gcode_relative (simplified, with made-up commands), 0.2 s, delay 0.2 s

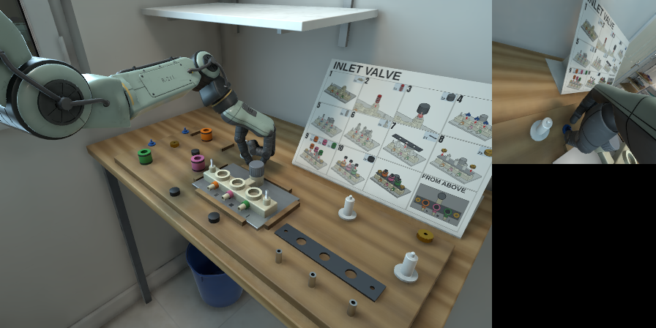R 507 -445 49, 0 0 -100, -23 -97 0, 7, tips 20 38 148, 21 74 150, 8 52 90, -14 48 80. Base. Camera -176 -351 448, 85 -8 -52, -11 -99 -2

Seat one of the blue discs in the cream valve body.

G91 G1 X0.1 Y0.1 Z-0.8 A0.0 B0.0 C0.0 S1.1
